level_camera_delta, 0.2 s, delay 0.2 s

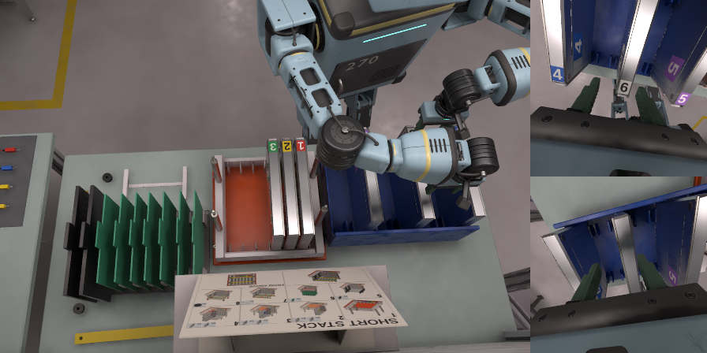R 480 1057 383, 0 100 0, -100 0 -5, 58. L 473 1057 559, 0 100 0, -100 0 -4, 58. Base. Camera 2119, 1 93 37, 100 -1 0

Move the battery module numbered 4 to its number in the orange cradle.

R501500500 L501500500 B516555500
